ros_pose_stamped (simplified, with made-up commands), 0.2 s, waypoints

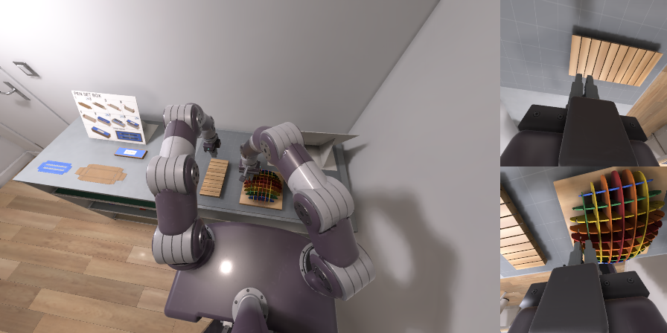R 431 75 117, 0 0 -100, -1 -100 0, 9. L 535 287 136, 1 1 -100, -100 1 -1, 8. Base. Camera 13 13 866, 54 8 -84, 15 -99 0
right_pose: {position: {x: 0.4305, y: 0.0748, z: 0.1169}, orientation: {x: 1.000, y: -0.007, z: -0.002, w: 0.002}}
right_gripper: {position: 0.0086}
left_pose: {position: {x: 0.5354, y: 0.2870, z: 0.1356}, orientation: {x: -0.705, y: 0.710, z: 0.002, w: 0.005}}
left_gripper: {position: 0.0082}
base: {forward: 0.0000, left: 0.0000, turn_left: 0.000}

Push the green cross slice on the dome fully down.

right_pose: {position: {x: 0.4304, y: 0.0755, z: 0.1068}, orientation: {x: 1.000, y: -0.007, z: -0.002, w: 0.002}}
right_gripper: {position: 0.0093}
left_pose: {position: {x: 0.5354, y: 0.2867, z: 0.1356}, orientation: {x: -0.705, y: 0.710, z: 0.002, w: 0.006}}
left_gripper: {position: 0.0091}
base: {forward: 0.0000, left: -0.0002, turn_left: 0.000}
